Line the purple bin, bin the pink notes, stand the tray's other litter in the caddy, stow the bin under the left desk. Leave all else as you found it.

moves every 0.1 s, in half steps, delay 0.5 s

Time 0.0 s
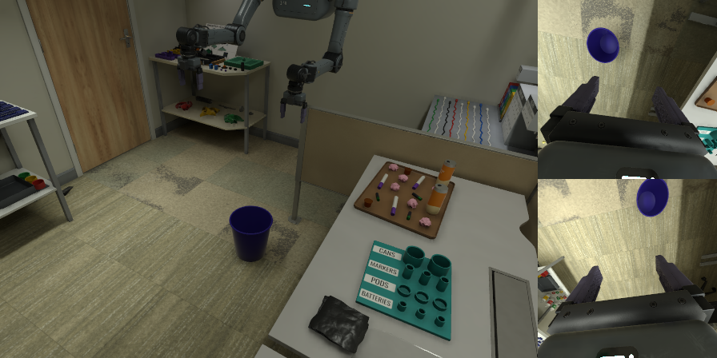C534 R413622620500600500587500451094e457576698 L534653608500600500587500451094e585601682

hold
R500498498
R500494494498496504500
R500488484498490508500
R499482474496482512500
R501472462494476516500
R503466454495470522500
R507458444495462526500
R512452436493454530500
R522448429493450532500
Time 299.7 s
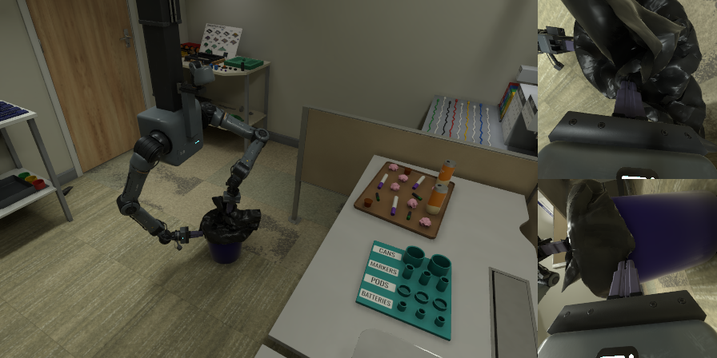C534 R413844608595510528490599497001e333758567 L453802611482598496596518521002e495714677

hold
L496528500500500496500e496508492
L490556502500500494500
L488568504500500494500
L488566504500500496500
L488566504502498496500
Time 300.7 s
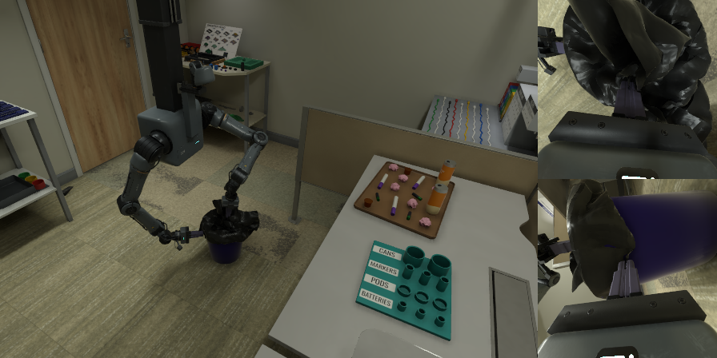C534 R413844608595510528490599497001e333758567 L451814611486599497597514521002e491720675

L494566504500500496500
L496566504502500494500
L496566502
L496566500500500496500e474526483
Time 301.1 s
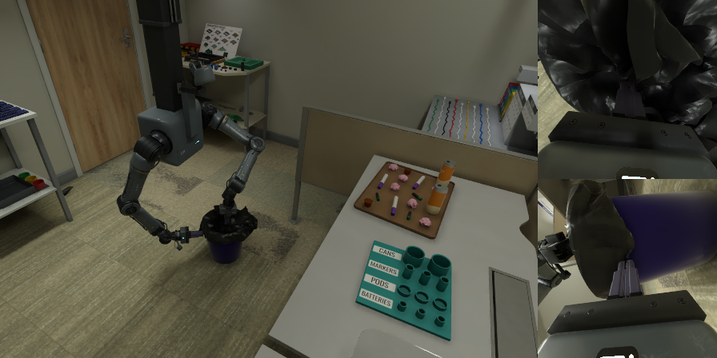C534 R413844608595510528490599497001e333758567 L449829612490599498597510521002e487727672

L496564502500500496500
L496552502500500496500
L498536502
L500520502500500498500
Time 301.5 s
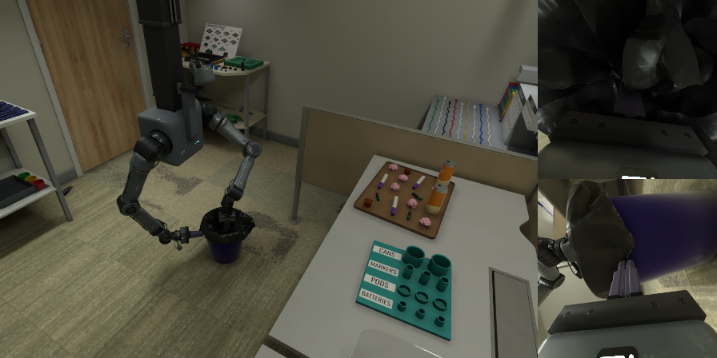C534 R413844608595510528490599497001e333758567 L448843613494600499597507522002e481734670

L500510502
hold
hold
L500500500
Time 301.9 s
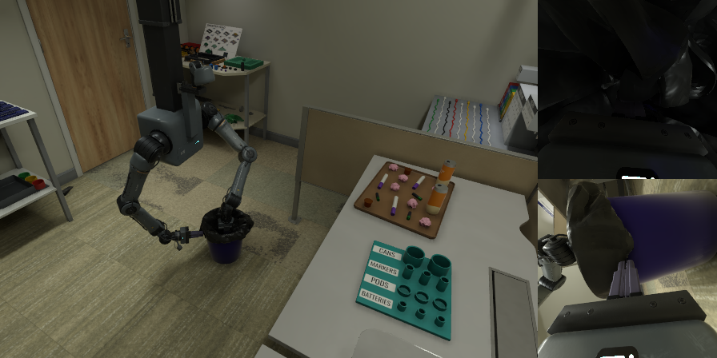C534 R413844608595510528490599497001e333758567 L447856613497600499598504522002e476739667

hold
hold
hold
L500504500
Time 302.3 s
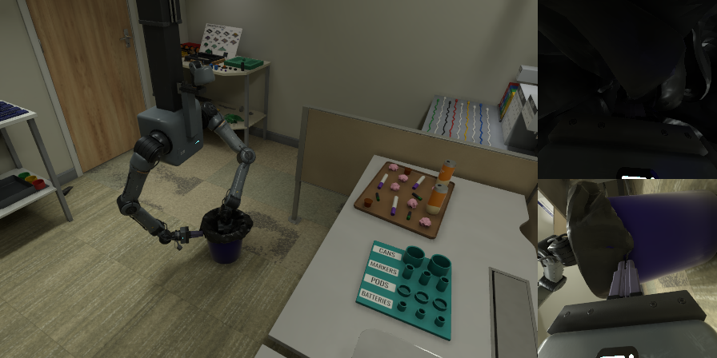C534 R413844608595510528490599497001e333758567 L447858613497600499598503522002e475740667

L500520500502500498500
L502538500502500496500
L502546500502500496500
L502548502502500496500
L502548504502500496500e467518477
L502546504502500496500
L504538502500500496500
L502526502500500496500
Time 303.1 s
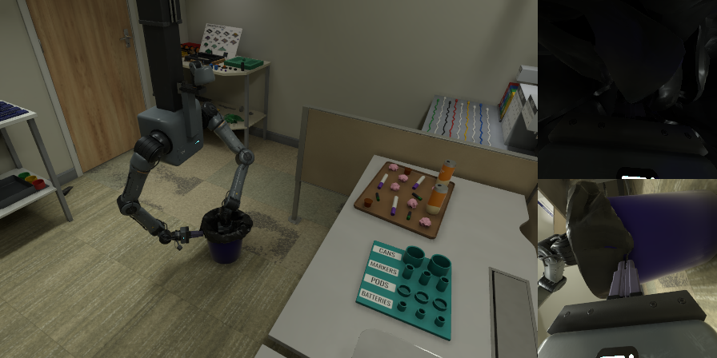C534 R413844608595510528490600497001e333758567 L448863613499600500598501522002e470743664

L500516502
L500510502
L502504502
hold
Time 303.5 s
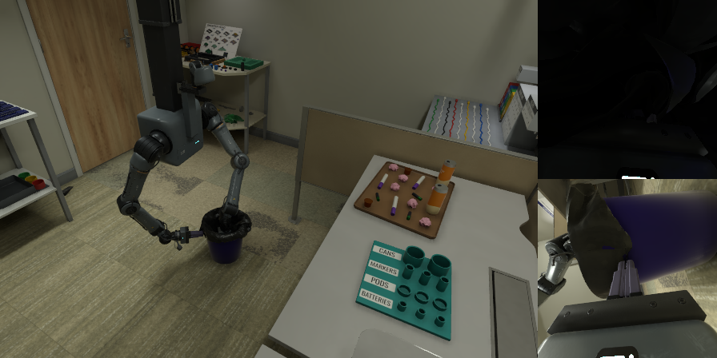C534 R413844608595510528491600497001e333758568 L448873613502600501598498522002e464747660

hold
hold
hold
L502500500
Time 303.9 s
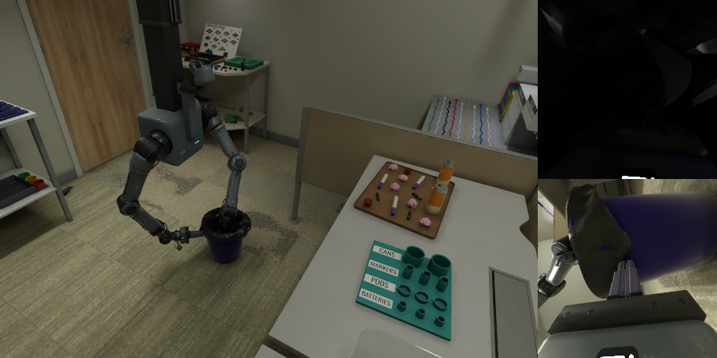C534 R413844608595510528491600497001e333758567 L448876614503600501598497522002e461748659

hold
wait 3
L500512502
L500524502502502498500
L500528502
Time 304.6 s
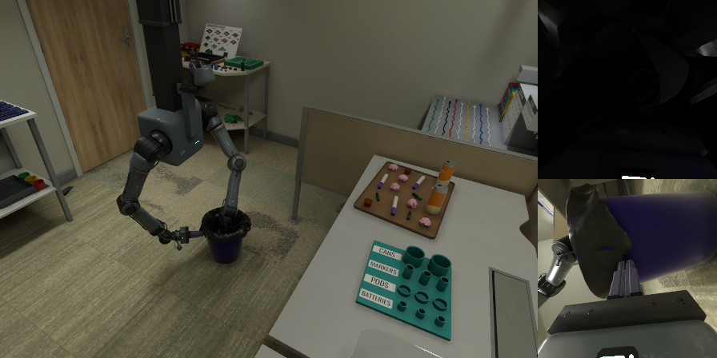C534 R413844608595510528490599497001e333758567 L448876614503600501598497522002e461748659

L498526500
L500522502500500498500
L502516504
L502510504
L500506502e490508504
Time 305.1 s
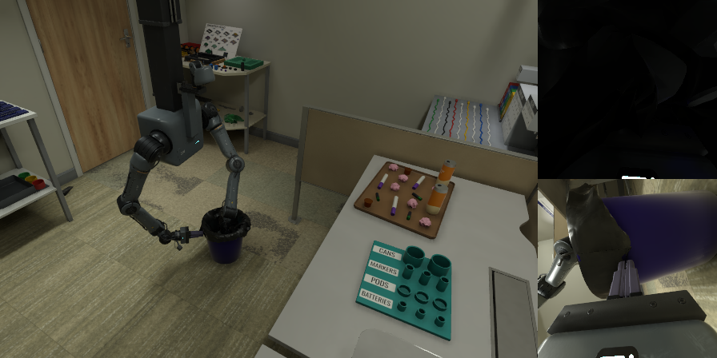C534 R413844608596510528491600497001e333758568 L448880614504600501598496521002e457750657

hold
hold
hold
hold
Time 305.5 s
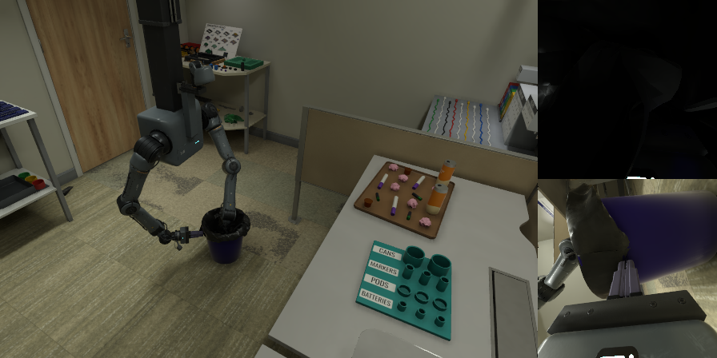C534 R413844608595510528491600497001e333758568 L448883614505600501598495521002e453752656

L504514500500500498500
L506526500500500494500
L502524500
L500518502502500496500
L502512504
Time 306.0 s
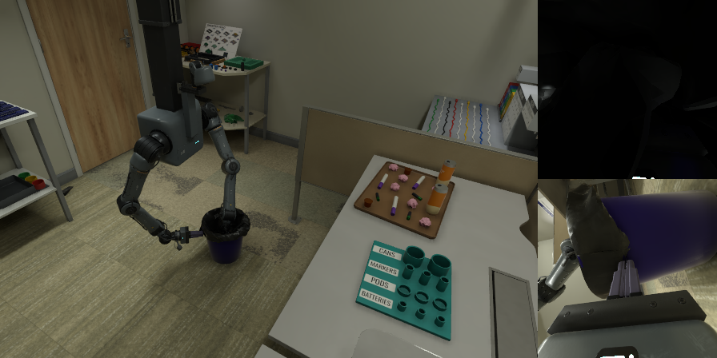C534 R413844608595510528490600497001e333758567 L448883614505600501598495521002e453752656

L500506502500500498540
L502504502500500500540
L502502502500500500540
L500500500500500500540
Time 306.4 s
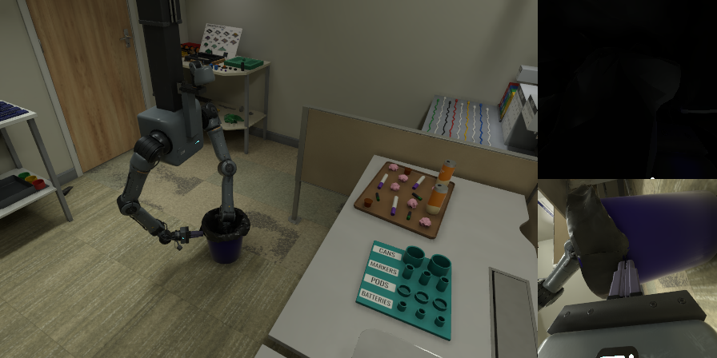C534 R413844608595510528491600497001e333758567 L449888613508600501597492521002e444754652

L500500500500500500540
L500500500500500500538
hold
hold
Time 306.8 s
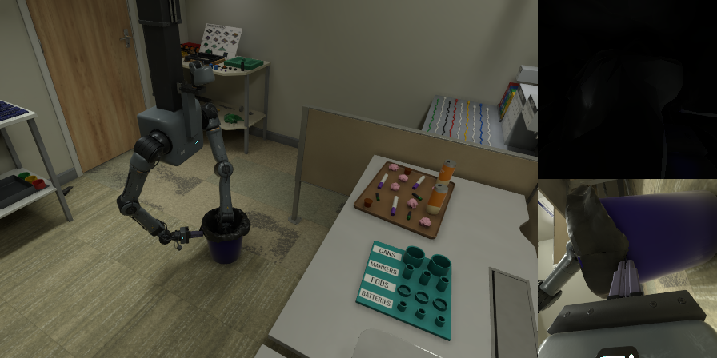C534 R413844608595510528490600497001e333758567 L450889614508600502597491521016e442755652

hold
hold
hold
hold
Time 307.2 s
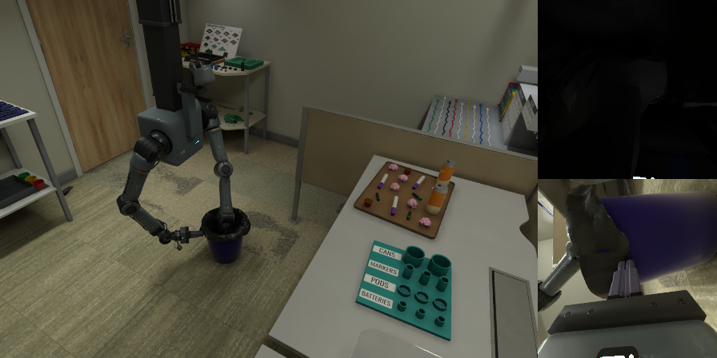C534 R413844608595510528490599497001e333758567 L449889614509600502597491521064e442755652

hold
L496478500500500502475e549496531
L494456500500500506500e583486550
L502444502498500506500e579480546
L500444502498500506500e563478536
L494446500500500506500
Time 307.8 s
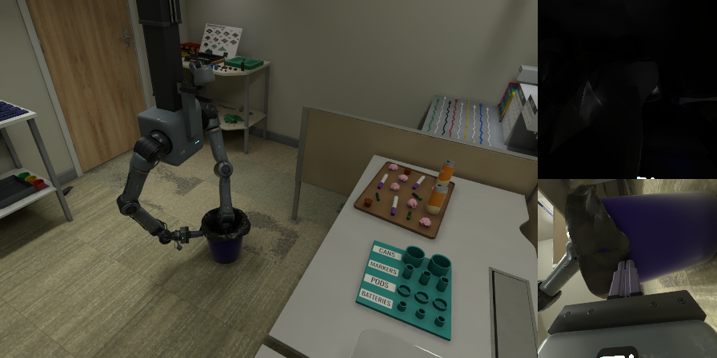C534 R413844608595510528490599497001e333758567 L449889614509600502597491521075e442755652

L492446498500500506500
L494438496498500506500
L500432498498500506500
L504430500500500506500e543472523
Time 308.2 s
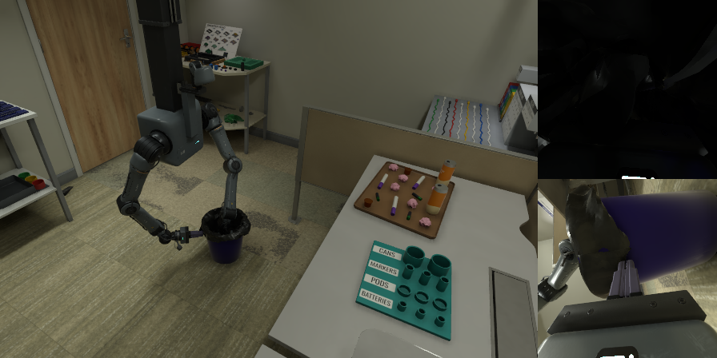C534 R414844608595510528490600497001e333758567 L449878614505600501598495521064e458751661

L504430500500500506500e540470519
L502428498498500506500e536472519
L500428496498500506500
L500430498500500506500
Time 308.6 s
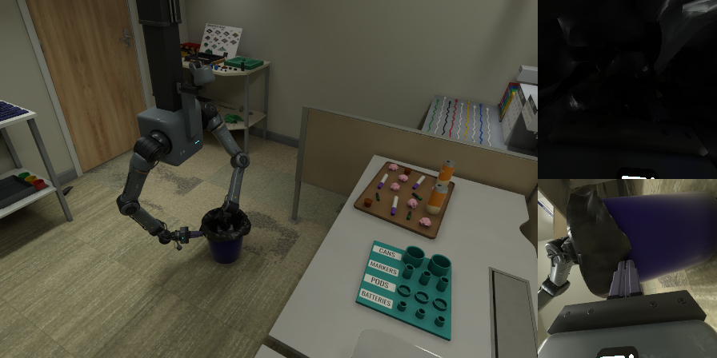C534 R413844608595510528490599497001e333758567 L447864613500600500598500521050e468746668

L502430500500500506500
L504430496500500506500
L506430496500500506540
L508428492500500506500e526468501
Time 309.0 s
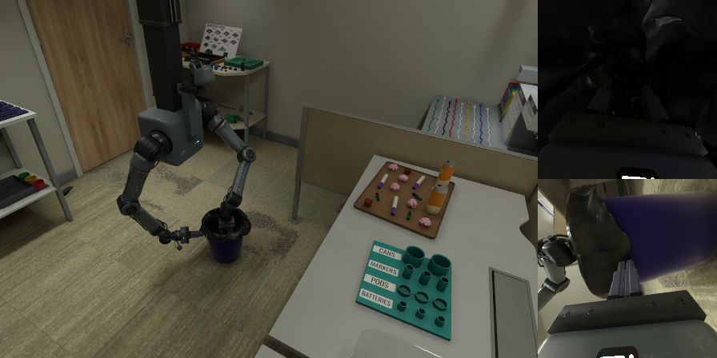C534 R413844608595510528490600497001e333758567 L448848613496600498598504521050e477740673

L510426488500500506500e528464499
L514426484498500506500e524466497
L516426484498500508500e528454493
L518426484500500508500e536436483
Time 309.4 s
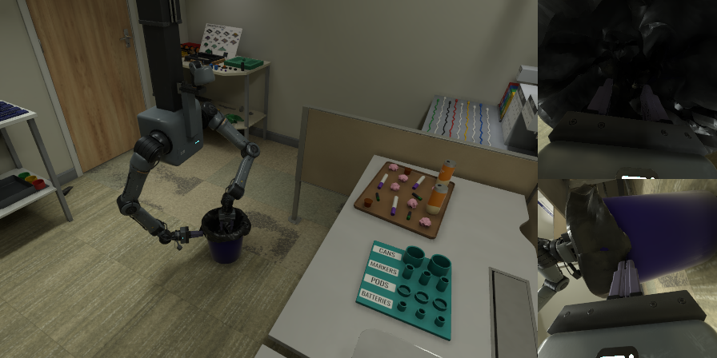C534 R413844608595510528490600497001e333758567 L449832612492600498597508521050e482735676

L518428484500500506500e538426479
L512444486500500506500e530436483
L508464490e520450488
L502482496e510472494
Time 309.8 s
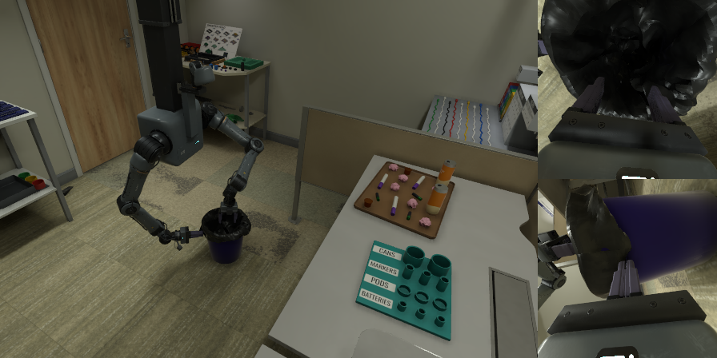C534 R413844608595510528490599497001e333758567 L451816609487599497597513521090e488726676

L500492498e504490500
L500498500e502498502
L500498500
hold
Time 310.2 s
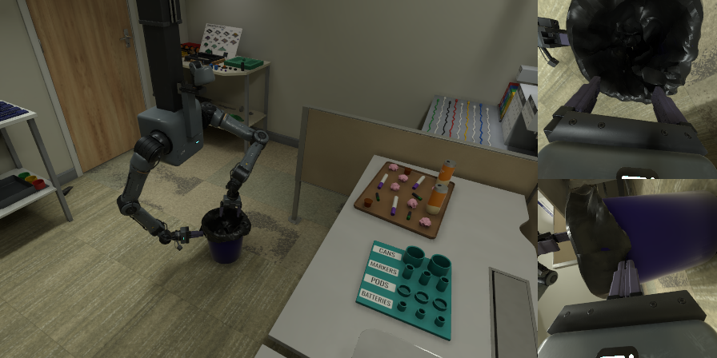C534 R414844608595510528491600497001e333758567 L455804606484599497596517521090e494712672

hold
hold
hold
R500500500502500500516
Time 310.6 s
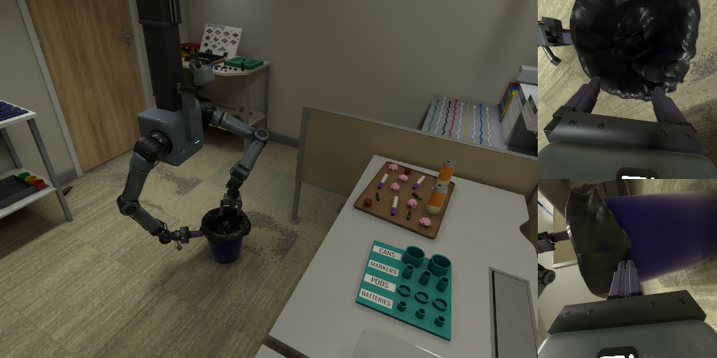C534 R413844608595510528490599497001e333758567 L455802606483599497596517521090e495711671

hold
L500500500498500500500
hold
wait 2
R486500496
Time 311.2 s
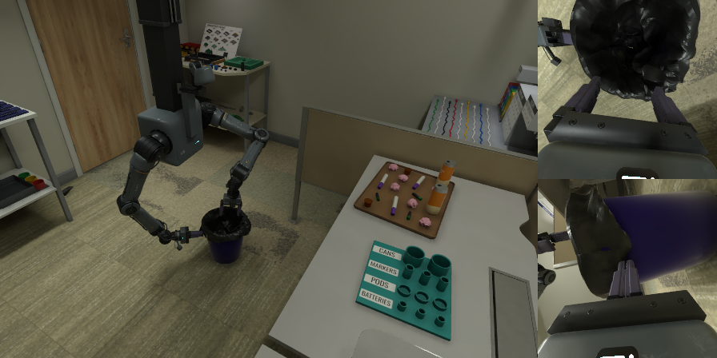C534 R413844608595510528490600498004e333758567 L454802606483599497596517521090e495711671

R464500489
R444500483498500500523
R433498480
R425490478500502500500
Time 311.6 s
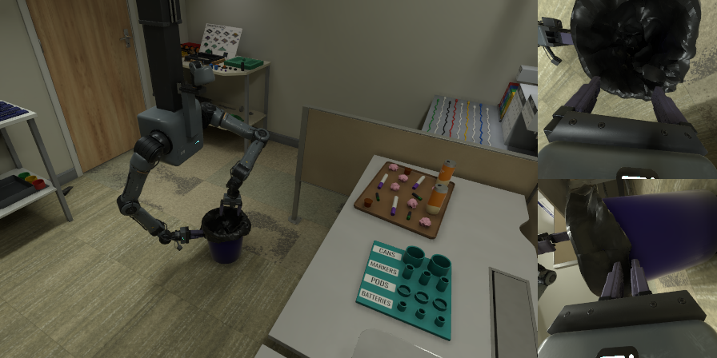C534 R413844608595510528490600498017e333758567 L454802606483599496596517521090e495711672

R417482476
R413476476
R411476472500500500500
R431480480
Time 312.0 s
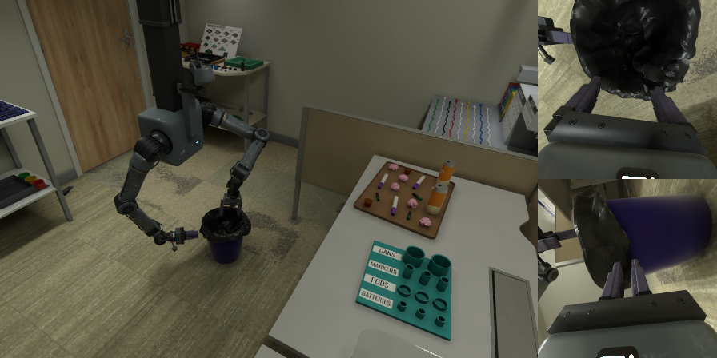C534 R403843605595510528490599497017e328756567 L455802606483599496596517521090e495711672

R468490489
hold
hold
hold
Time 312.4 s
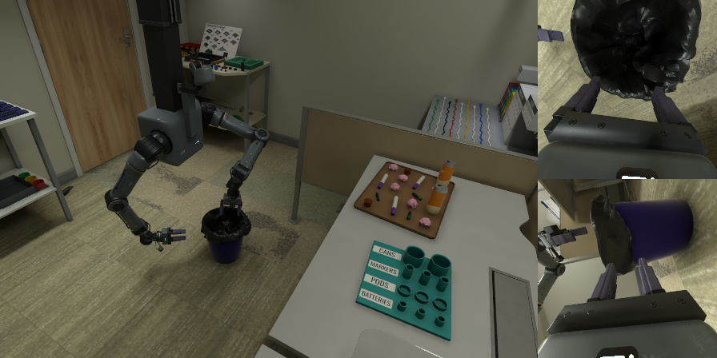C534 R384839599596510528490599497040e318749564 L454802606483599496596517521090e495711672

hold
hold
R496500498
R498500500
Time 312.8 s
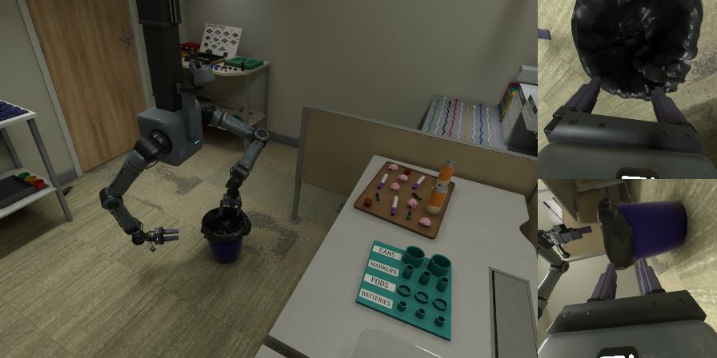C534 R380837598596510528490599498040e316747564 L455802606483599496596517521090e495711672

hold
hold
hold
L513506528496488502475
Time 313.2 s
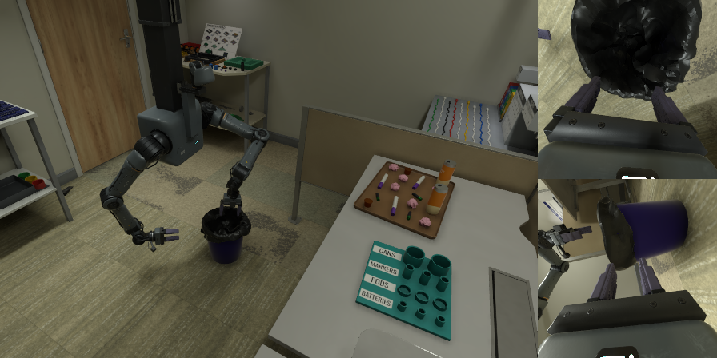C534 R380838598596510528490599498040e316747564 L454802606483599496596517521090e495711672

L525514555492474504500
L534516573490468504500
L534514575488470504500
L532514569488470504500e487496616
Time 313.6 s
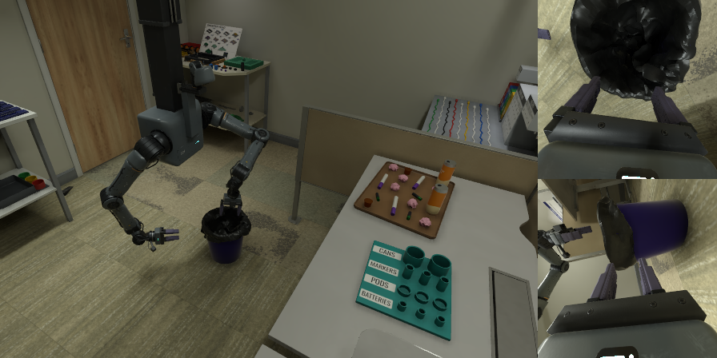C534 R380838598596510528490599498040e316747564 L455802606483599496596517521090e495711672

L530514563490468504500
L529514561490468504500
L529514561490470502500
L525512553492478502500
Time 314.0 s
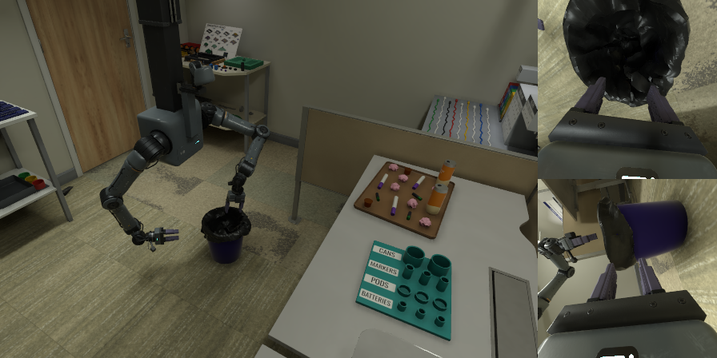C534 R380838598596510528490599498040e316747564 L461805620482597485589522539065e495713696

L517508538494484502500
L510504520496490500500
L504502506498496500500
L502500500
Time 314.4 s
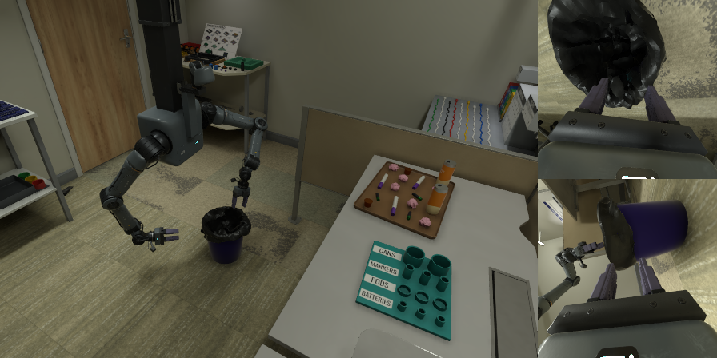C534 R380837598596510528490599497040e316747564 L468808634485595474577528557065e489711719

hold
hold
hold
hold
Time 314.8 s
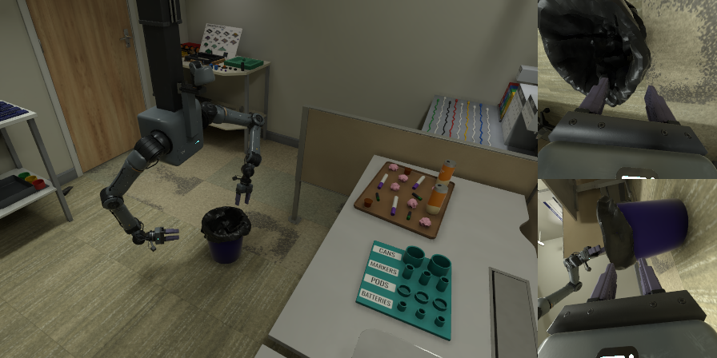C534 R380838598596510528490599498040e316747564 L470809640486594470572531562065e486710727

L481502468506504496460
L461502439514510492460e538522403
L452502425518512490460
L454506425520512488500
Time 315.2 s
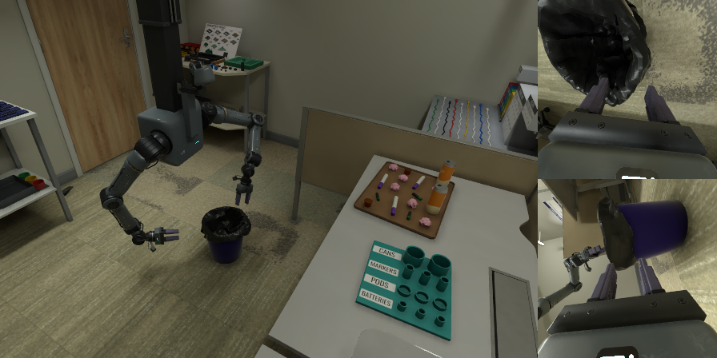C534 R380838598596510528490599498040e316747564 L470809640486594470572531562065e485710727

L454516431520512490460
L456526437518510490460
L459538443516510490500
L461544447516510492500e475528383
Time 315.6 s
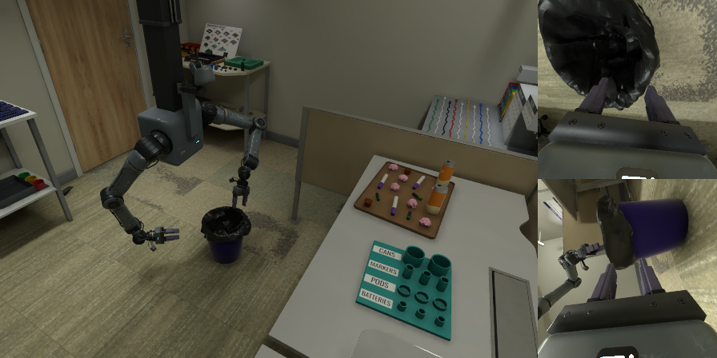C534 R380838598596510527490599498040e315747564 L464810630489597479577522560063e491714711

L471538457512508494500
L481526468508506496500
L492516484
L496508496502502498500
